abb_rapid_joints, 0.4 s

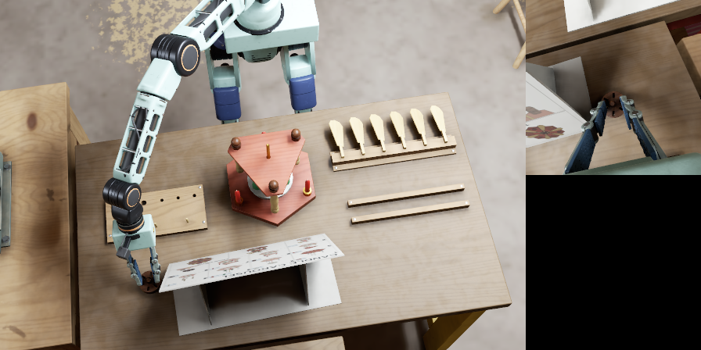R joints 41 71 20 42 -4 47 -37, 716 -388 43, 43 0 -90, 2 -100 1, 32. Torso joints 395. Base. Camera 1286 -96 1747, -43 2 -90, 14 99 -4
MoveAbsJ [41.3,71.4,19.6,42.3,-4.1,46.9,-37.1], vmax, fine, tool0;
g_MoveTo 32.4;
Set_torso [395.2];
Set_base [0.0,0.0,0.0];

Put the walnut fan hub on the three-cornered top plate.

MoveAbsJ [41.4,71.8,19.8,41.4,-3.9,47.8,-37.3], vmax, fine, tool0;
g_MoveTo 0.4;
